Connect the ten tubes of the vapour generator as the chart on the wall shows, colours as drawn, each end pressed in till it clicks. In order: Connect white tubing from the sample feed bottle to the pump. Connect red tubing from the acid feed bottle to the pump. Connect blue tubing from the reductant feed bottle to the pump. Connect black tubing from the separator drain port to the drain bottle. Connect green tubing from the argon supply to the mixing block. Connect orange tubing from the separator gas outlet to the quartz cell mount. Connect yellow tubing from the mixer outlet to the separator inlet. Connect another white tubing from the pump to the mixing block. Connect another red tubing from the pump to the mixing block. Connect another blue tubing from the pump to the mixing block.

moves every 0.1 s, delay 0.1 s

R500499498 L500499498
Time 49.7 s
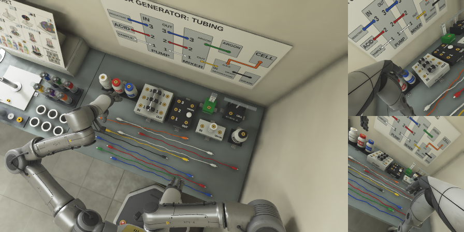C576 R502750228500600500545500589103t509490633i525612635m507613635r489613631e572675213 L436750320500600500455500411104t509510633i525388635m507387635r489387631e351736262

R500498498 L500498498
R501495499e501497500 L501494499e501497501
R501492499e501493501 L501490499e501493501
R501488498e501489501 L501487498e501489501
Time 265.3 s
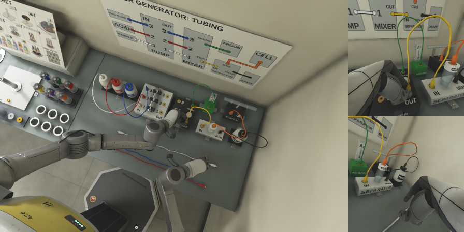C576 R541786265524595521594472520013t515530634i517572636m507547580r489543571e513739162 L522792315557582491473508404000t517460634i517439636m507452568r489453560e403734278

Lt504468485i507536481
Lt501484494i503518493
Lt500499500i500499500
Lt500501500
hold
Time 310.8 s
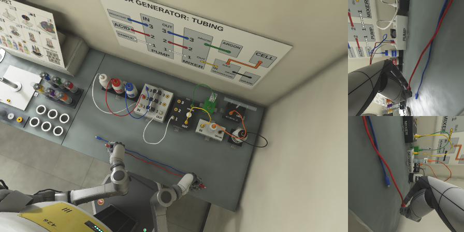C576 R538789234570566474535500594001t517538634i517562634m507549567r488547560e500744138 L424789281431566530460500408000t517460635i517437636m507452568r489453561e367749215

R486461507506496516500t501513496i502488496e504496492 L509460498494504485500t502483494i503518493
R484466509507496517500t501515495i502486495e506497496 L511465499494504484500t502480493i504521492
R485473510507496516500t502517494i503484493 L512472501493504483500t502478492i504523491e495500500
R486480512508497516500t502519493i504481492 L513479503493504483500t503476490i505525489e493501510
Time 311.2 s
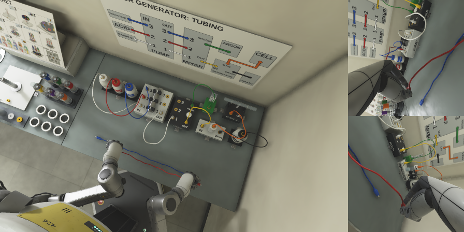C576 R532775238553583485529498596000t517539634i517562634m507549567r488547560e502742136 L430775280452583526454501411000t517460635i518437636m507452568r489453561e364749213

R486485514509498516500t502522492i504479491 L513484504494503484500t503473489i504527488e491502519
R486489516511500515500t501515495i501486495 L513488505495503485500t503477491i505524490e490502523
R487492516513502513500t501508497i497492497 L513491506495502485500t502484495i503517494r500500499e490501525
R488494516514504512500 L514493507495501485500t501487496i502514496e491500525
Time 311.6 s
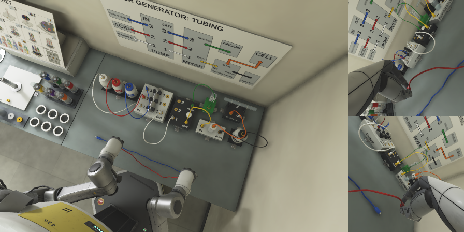C576 R525771245533594500530490595000t517539634i520562635m507549567r488547560e501743136 L437770282473594520451505413000t517460635i517437636m507452568r489453560e360749222

R489494516514505511500 L514494508495501486500t501487495e494500517
R490495518513506512500 L514494509496501486500t502486495e498500509
R491495520513506512500 L515493511496500486500t502486496i503515495e500500508
R491495522513507512500 L516493513495500486500t502487496e499500515
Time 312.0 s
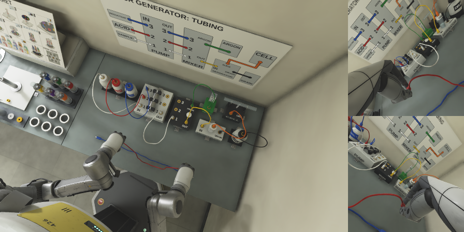C576 R520769254516597517541478589001t517538634i518561635m507549567r488547560e494745139 L445767286494599514452509413000t517460635i517437637m507452568r489454560e359750228

R491496524512508512500 L516494515494500486500e500500516
R491496527511508512500 L517495517494499486500t502485495i502515494e503501513
R491496528510508513500e488507522 L517495518494499487500t502482494i502518493
R492496529510509513500e500506522 L519494519494499487500t503480493i503520492
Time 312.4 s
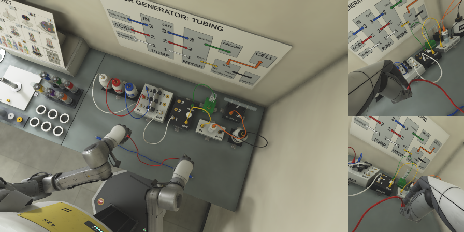C576 R516767266501595531556474579001t517538634i518561635m507549567r488547560e486748147 L454765293513599504454510412000t517460635i517437636m507452568r489454560e361750235

R494495531509510513500e509505523 L520494521494499487500t503478491i504522491
R495495533508510513500t502512497i501490496e512504527 L521495523494499487500t503475490i504524490
R494496536508510514500t503514496i502487495e513503530 L521495525494499487500t503474489i502527488
R494496538507511514500t503517495i502485494e518502533 L522495527493499487500t504474489
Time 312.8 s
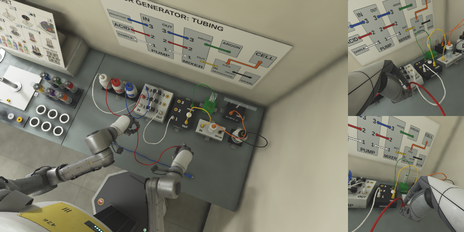C576 R513766282487589544572478566001t517538634i518561634m507549567r488547560e491750159 L464763303532595495457510410000t517459635i520437637m507452568r489454560e366750242

R495496540506511514500t503519493i503483493e523501536 L522495529493498487500t504474489i502527488
R497496542505511514500t503521492i503481492e525498540 L524495532493498487500t504474489e512497527
R497495544504511514500t503522492i504480491e526496544 L526497533493498488500e510495533
R497495548502511512500t503522492e526492551 L527502536493498490500e513493536
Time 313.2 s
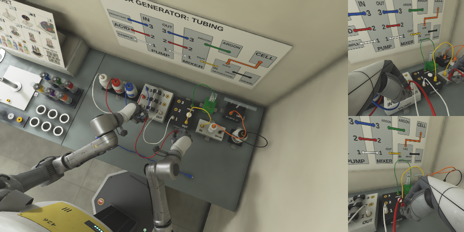C576 R511764301477582553585490551000t517539634i518561634m507549567r488547560e501750176 L475761317549586485461507408000t517459635i517437636m507452568r489454560e371749254

R497496550501511509500t503521492e525488556 L527509537494498494500e521493532
R497499550499511505500t503521492i499479490e524484558 L527517538496498497500e527492528
R498505546498511502500e523480556 L526523534497498500500e524490529
R499521534498508501500t502522491i496481491e522481542 L519523525499498501500e515490527
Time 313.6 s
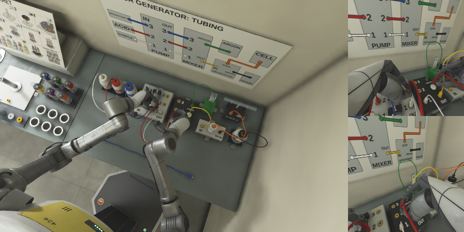C576 R510765323479580556593499536000t517540634i530559634m507549567r488547560e511743200 L488768333554581480463501407000t517459635i517437636m507452568r489454560e381745268

R500536522499505501500t502522491i491484493e514487526 L512520517500498501500e510493517
R500539512t502522491e501494515 L507520509e509497507
R500534506500501500500t502522491i497480491e493499509 L504522505500499500500
R499528503500501500500t502522491i503477490e491500507 L503522503t504477491i504523490
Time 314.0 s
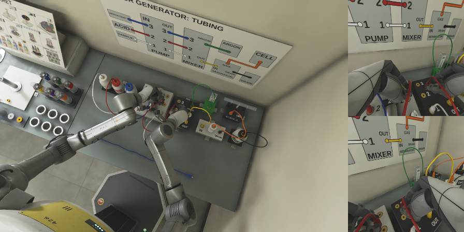C576 R510780331482581556595500531000t517540633i517562635m507549567r488547560e513740208 L492778339554582480465500406000t517459635i517437636m507452568r489454560e384743272

R499523502t502522491 L502519502t504480493i504521492
R500513501t502519493i504481492 L501511501t503482494i502519493
Rt501512496i502488496 L500504499t503487496i499514495
Rt500509497i501490497 Lt503487496
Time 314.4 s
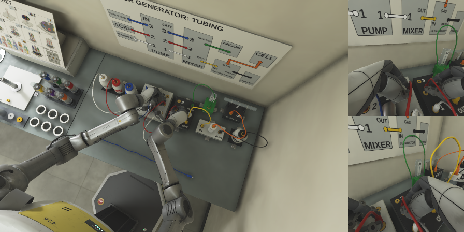C576 R510787332482581556595500531000t517540634i519562635m507549567r488547560e511740209 L492783340554582480465500406000t517460635i517437636m507452568r489454560e386743271

Rt501509497 Lt503486495
Rt501510497
Rt501510497
hold
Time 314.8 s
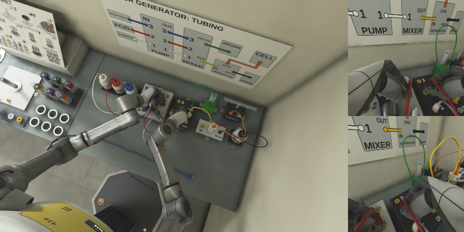C576 R510787332482581556595500531000t517539634i517563635m507549567r488547560e511740209 L492783339554582480465500406000t517460635i517437636m507452568r489454560e386743271

R500499499 L500498499
hold
R500499498
L500499499
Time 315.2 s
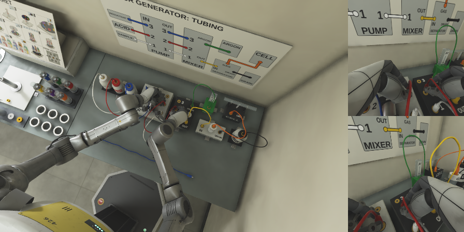C576 R510787332482581556595500531000t517539634i517562635m507549567r488547560e511740209 L492783339554582480465500406000t517460635i517437636m507452568r489454560e386743271

hold
hold
R500500498500500497500 L499501499
R500502497500500494500 L499503499501500499500
R500503498 L499504499
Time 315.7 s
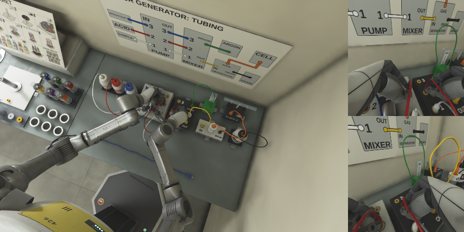C576 R510787331484581556595497531000t517539634i517562635m507549567r488547560e510740209 L492784339554582480465500406000t517460635i517437636m507452568r489454560e386744271

R500503499 L500503499
R499502499 L500502500
R499502499 L500502500e498497507
R500503499500500499500 L500503499e496496509
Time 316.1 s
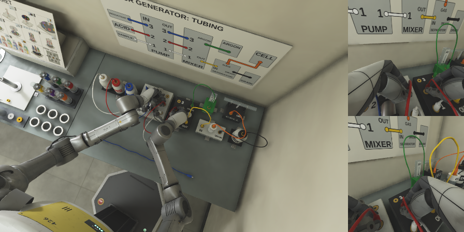C576 R510789331486582556595495531000t517539634i517562635m507549567r488547560e510740209 L492785340555581481465501406000t517460635i517437636m507452568r489454560e385743272

R500505499 L499504499e497497507
Rt501513496i502487495 L500504499t504484495i503516495e499498504
Rt501515495i502485494 Lt503482494i503519493
Rt502517494i503483493 Lt504479493i504521492
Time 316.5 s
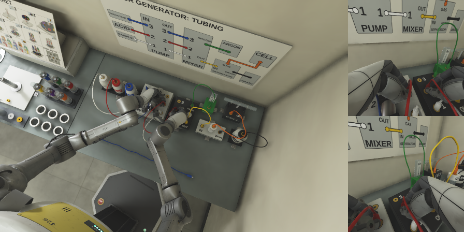C576 R510789331487582556595494531000t517540634i517562635m507549567r488547560e510740209 L492786339555581481465502406000t517459634i517437637m507452568r489454560e384742273

Rt502520493i504481493 Lt504478491i504524490
Rt503525490i505476490 Lt504473488i505529487r500500501
R500503500t504532485i506469484 Lt506466483i505536481
Rt504532485i506468483 L500503500t506465483i504537480
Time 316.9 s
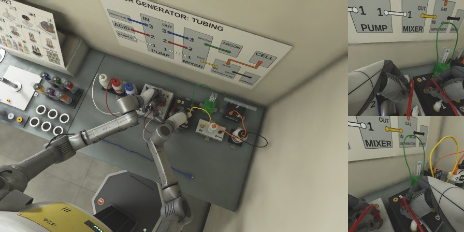C576 R510789331487582556595494531000t517541633i517562635m507549567r488547560e509740209 L492786339555581481465501406000t517458634i519437637m507452568r489454560e384742273

R500504500t504531485 L500505499t506465483
R500506500t504531485 L500507499t506465483
R500507500t504531485i507468483 L499508499t506465483
R501508499t504531485 L499509499t506465483
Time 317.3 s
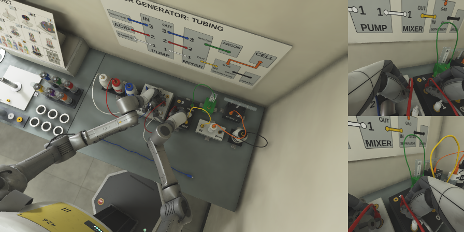C576 R510790331487582556595494531000t517542633i517561635m507549567r488547560e509740210 L493787340555581481465502406000t517458634i517437636m507452568r489453561e385742273

R501509500t504531485 L500510499t506465483
R501510500t504531485 L500510499t506465483
Rt504531485 Lt506465483
R501510500t504530485 L500511500t504466483
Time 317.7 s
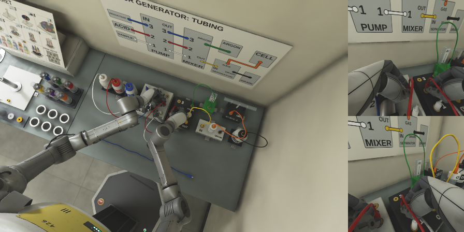C576 R510790331487581557595494531000t517543633i517562635m507549567r488547560e509740210 L492787339555581481465502406000t517458634i518437636m507452568r489453561e385742273

Rt504530485 Lt504465482
Rt504530485 Lt505465483
Rt503530485 Lt504465483
Rt503530485 Lt504465483
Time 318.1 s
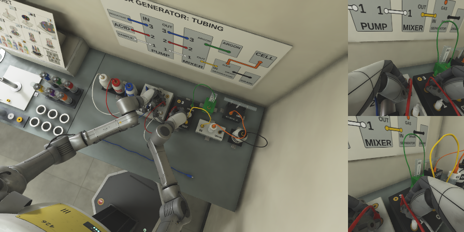C576 R510790331487581557595494531000t517543633i517562635m507549567r488547560e509740210 L492788339555581481465502406000t517458634i518437636m507452568r489453561e385742273

Rt503530485 Lt505465483
Rt503530485 Lt505465483
Rt503530485 Lt505465483
Rt503530485 Lt505465483
Rt503530485 Lt505465483
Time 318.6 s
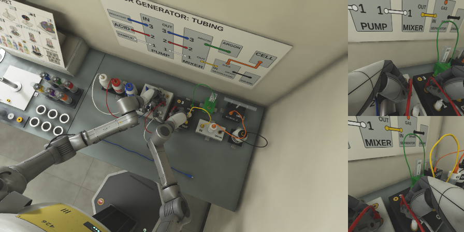C576 R510790331487581557595494531000t517543633i517562635m507549567r488547560e509740210 L492788339555581481465502406000t517458634i518437636m507452568r489453561e385742273

R500510500t503530485 Lt505465483
R500511499t503530485 Lt505465483
Rt503530486 Lt505465483
R501512500t503529486 Lt505465483
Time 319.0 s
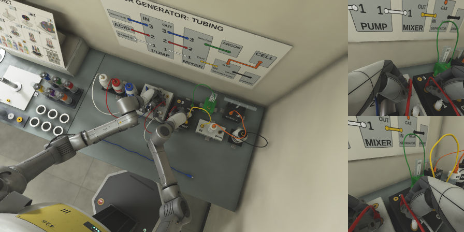C576 R510791331487581557595494531000t518544632i517562635m507549567r488547560e509740210 L492788339555581481465502406000t517458634i518437636m507452568r489453561e385742273

Rt503529486 Lt505465483
Rt503530486 Lt505465483
Rt503530486 Lt505465483
Rt503530485 Lt505465483
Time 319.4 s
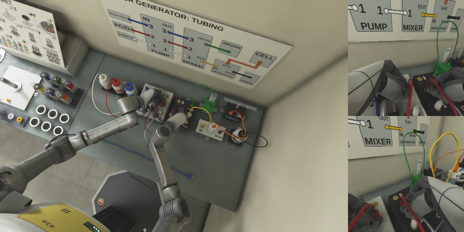C576 R510792331487581557595494531000t517543633i517562635m507549567r488547560e509740210 L492788339555581481465502406000t517458634i518437636m507452568r489453561e385742273

Rt503530485 Lt505465483
Rt503530485 Lt505465483
Rt503530485 Lt505465483
R500506500t503530485 L500506499t505465483
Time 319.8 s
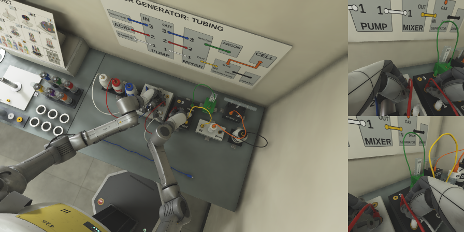C576 R510792331487581557595494531000t518543633i517562635m507549567r488547560e509740210 L492788339555581481465502406000t517458634i518437636m507452568r489453561e385742273

R500503500t503530485 L500503499t505465483
R499500500t503530486 L500501499t505465483
Rt504530485 L500500499t505465483
Rt503528486i506469484m500500501r501500501 Lt503478491i504523490
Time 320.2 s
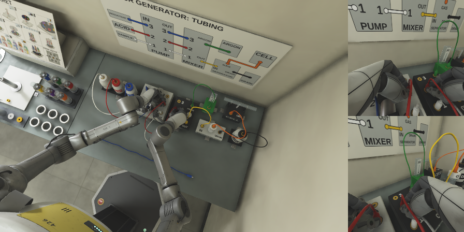C576 R510791331487582556595494531000t517543633i517562635m507549567r488547560e509741209 L492788340555581481465501406000t517458634i518437636m507452568r489453561e384743273

Rt501515493i503482492m500499504r501499504 L500501499t500496499i500504499
Rt498496500i500500499m500497507r500499505 Lt500501500i500499500
Rt498487501i499509500m499499510r500497508
Rt498486502i499510501m499500508r500497508
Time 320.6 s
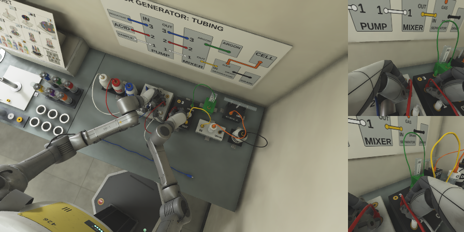C576 R510791331487582556595494531000t517541633i517563635m507547573r489545564e508741209 L492788340555581481465501406001t517461635i517435637m507452568r489453561e384743273

Rt498487502i499510501r500499506 Lt500500499i500499500
Rt499495500i499504500m500500502r500500503 Lt500503499i500496499
R500499498t500500499i500500499m500500501 Lt499507499i499493499m500500502r500502504
Rt500502500i500499500m500500501 Lt498511500i499492499m500501508r500501506
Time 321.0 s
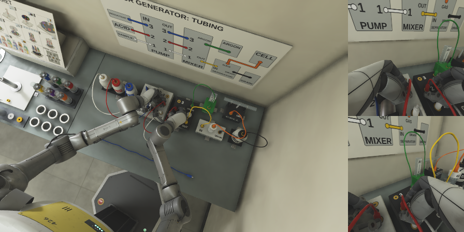C576 R510792331487582556595494531016t515528634i516573635m507547579r489543571e508741209 L492788340555581481465501406004t516463634i517433636m507452568r489454561e384743273

Lt499507500i499496500m500501506r500501506
Lm500503505r500501506
Lm500502504r500502505
hold
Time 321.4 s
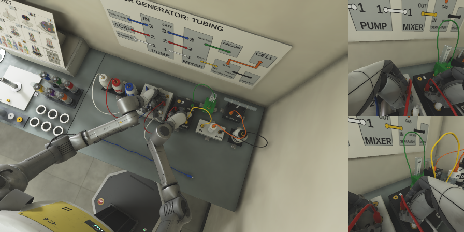C576 R510792331487582556595494531014t515529634i516572636m507547580r489543571e508741209 L492788340555581481465501406014t515471634i516427636m507454575r489456569e384743273

hold
Lm500499502
hold
hold
R502488492e508500494 L496493500m499499501
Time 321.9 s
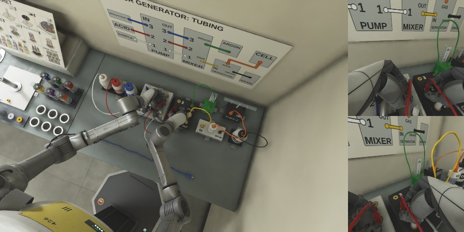C576 R510792331487582556595494531014t515530634i516572636m507547580r489543571e508741209 L492788340555581481465501406014t515471634i516428636m507454579r489457571e384743273

R503476484e513501486 L492487502m499499501
R503464481499499499500e514501485 L488481503
R503456482497498497500e515499490 L487477502m500499501
R502454481494497495500e517496495 L489473500500500501500
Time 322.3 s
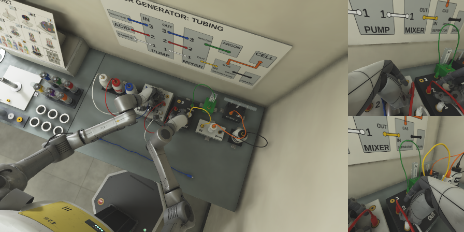C576 R511780325487583555595493532014t515530635i516572636m507547580r489543571e515741203 L489782341555581481465501406014t515471634i516428636m506453579r489457571e379742275

R502459478491496493500e517494498 L492470498501500502500
R503478474488494490500e516494496 L493472497501500503500
R504497471487493489500e515496493 L494476496501500503500
R504508469486493488500e513497490 L493478494502501504500
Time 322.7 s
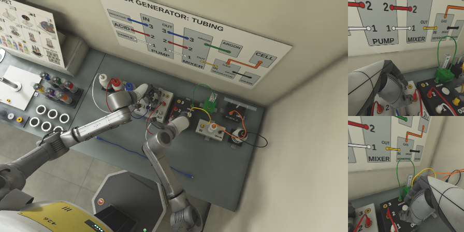C576 R513768314495591542591487540014t515530634i516572636m507547580r489543571e522739199 L485770340552583482466501406014t515471634i516428636m507453580r489457571e376741277

R504511468486493488500e512497490 L491481493502501505500
R503511469486493488500e511497490 L489483491502500506500
R502512469486493488500e511497491 L487486490502500507500
R503512469486493489500 L485488489503500508500
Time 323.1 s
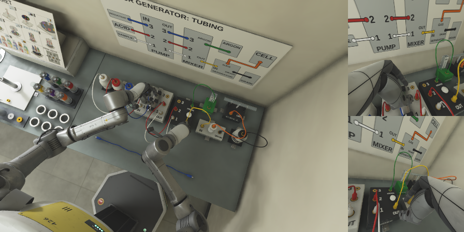C576 R515772300508597523583480552014t515530634i516572636m507547580r489543571e527738194 L480763337546588485465502406014t515471634i516428636m507453580r489457571e373740278

R503512468486493489500 L484490489503501509500
R503512468486493488500 L484491488503501509500
R503512469486493488500 L484492487503500509500
R503512469486493489500 L483492487504500510500
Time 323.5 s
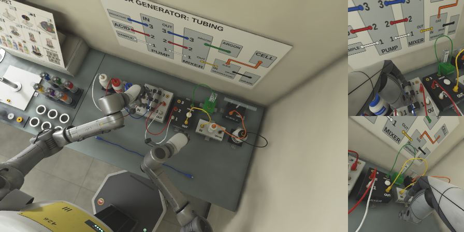C576 R517778286524597505573478565014t515530635i516572636m507547580r489543571e530738189 L473759333534593489465502406014t515471634i516428636m507453580r489457571e369739279

R502513468486493489500e509496492 L483493488504501510500
R502513468486493488500 L483493488503501510500
R503513469487493488500 L482493487503500510500
R503513469487494489500 L482493487503500510500e495496506
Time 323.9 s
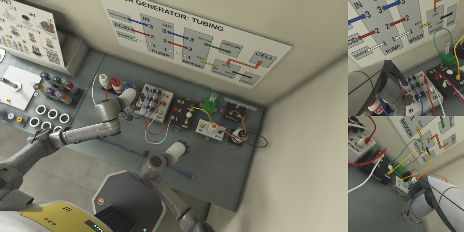C576 R519783272542590489561481576014t515530634i516572636m507547580r489543571e533736185 L465756328520598494464502407014t515471634i516428636m507453580r489457571e367738280

R502513468486494489500 L483493487503500510500
R503513468486493488500 L483493488503500510500
R503514468486493488500e505497493 L483493488504500510500
R503514468486493489500e504498494 L483494487504501510500
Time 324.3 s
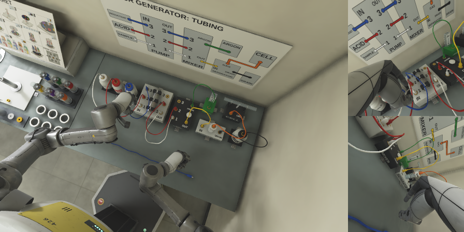C576 R522789257559578477550487586014t515530634i516572636m507547580r489543571e535736181 L457753323506600500464502407014t515471634i516428636m507453580r489457571e365737281

R503513468486493489500e498502487 L483495488503501510500
R503513468487494489500e490507479 L484499488503500509500
R502512471488495490500e486509476 L485502489503500508500
R500507482493496494500e490506485 L490502492502500506500
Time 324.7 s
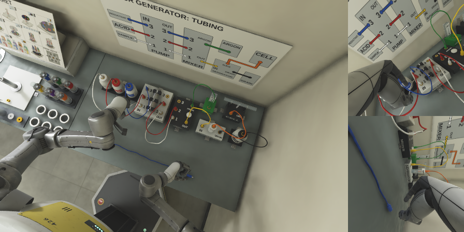C576 R524794244573561470540498592014t515530634i516572636m507547580r489543571e532738172 L449752318493600505464502407014t515471634i516428636m507453580r489457571e363737281

R500502493
hold
hold
hold
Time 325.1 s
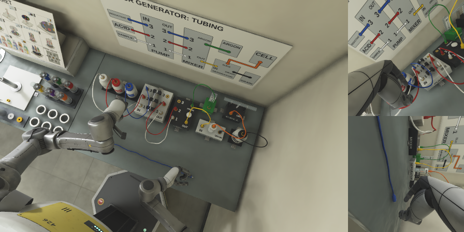C576 R524795241576558470537500593014t515530634i516572636m507547580r489543571e531738171 L448753317489599506464502407014t515471634i516428636m507453580r489457571e363737282

hold
R498499499
hold
L499499499
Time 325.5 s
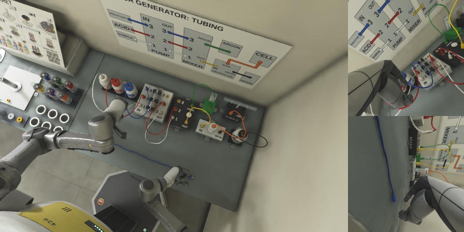C576 R524795241576558470537500593014t515530634i516572636m507547580r489543571e531738171 L448753317489599506464502407014t515471634i516428636m507453580r489457571e363737282

hold
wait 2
L498501497
L493504494502501502500e497506489
L486507489505502505500e496512476
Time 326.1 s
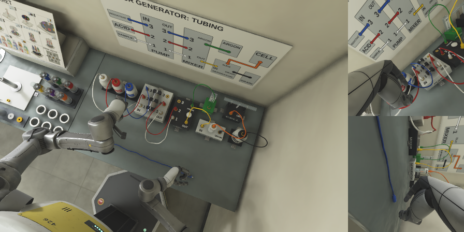C576 R524795241576558470537500593014t515530634i516572636m507547580r489543571e531738171 L447753317488599507463502407014t515471634i516428636m507453580r489457571e362738279

L478509482507502508500e493517464
L471509475509502511500e491519453
L465508470510502514500e490518442
L460505465511501517500e490516434
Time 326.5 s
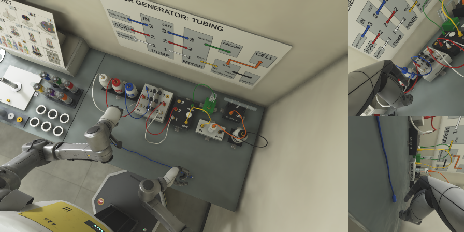C576 R524795241576558469538500593014t515530634i516572636m507547580r489543571e531738171 L436757309476595518460507409014t515471634i516428636m507453580r489457571e358745259

L455500461511500520500e491512429
L453494459509499523500e493507427
L454488458507497524500e495501429
L457484459506496523500e497497435
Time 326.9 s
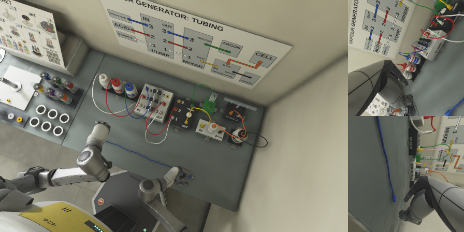C576 R524795241576558469538500593014t515530634i516572636m507547580r489543571e531738171 L416755293450581531457508410014t515471634i516428636m507453580r489457571e354748228

L463482463505496521500e499495444
L470483469503496518500e501494455
L478487477501496514500e502494468
L487492487501498509500e502496482
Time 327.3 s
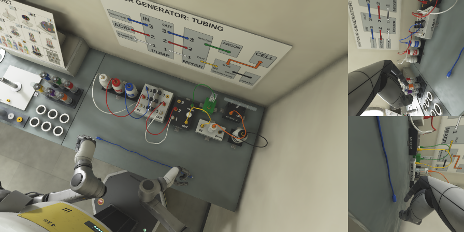C576 R524795241576558470538500593014t515530634i516572636m507547580r489543571e531738171 L400747278428562532461502408014t515471634i516428636m507453580r489457571e353745208

L495496495e502498493
hold
hold
hold
